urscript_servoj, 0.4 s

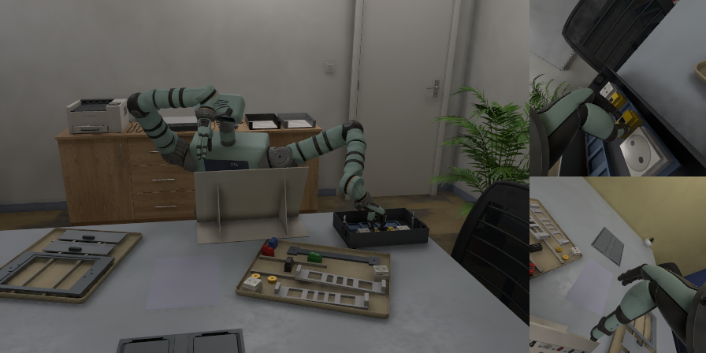R joints 158 50 -86 98 -113 108 -133, 487 4 348, 0 0 -100, 100 0 0, 81, tips 13 -10 103, 18 89 104, 3 90 105. L joints 60 124 -66 115 102 -93 154, 377 605 46, 0 2 -100, 25 -97 -2, 4, tips 14 -28 104, 13 -52 106, 5 -38 52. Torso joints 87. Base. Camera 1909 396 742, -94 -13 -31, -13 99 0
servoj([2.7517, 0.8760, -1.5045, 1.7177, -1.9670, 1.8867, -2.3287]) # right
rq_move(0) # right
set_thumb([0.013, -0.010, 0.103]) # right
set_index([0.018, 0.089, 0.104]) # right
set_middle([0.003, 0.090, 0.105]) # right
servoj([1.0504, 2.1658, -1.1580, 2.0055, 1.7745, -1.6248, 2.6852]) # left
rq_move(241) # left
set_thumb([0.014, -0.028, 0.104]) # left
set_index([0.013, -0.052, 0.106]) # left
set_middle([0.005, -0.038, 0.052]) # left
set_torso([0.087])
set_base([0.000, 0.000, 0.0000])

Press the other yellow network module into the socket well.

servoj([2.7501, 0.8745, -1.5048, 1.7173, -1.9673, 1.8858, -2.3278]) # right
servoj([1.0522, 2.1670, -1.1555, 2.0024, 1.7785, -1.6276, 2.6811]) # left
rq_move(228) # left
set_thumb([0.013, -0.024, 0.104]) # left
set_index([0.013, -0.056, 0.105]) # left
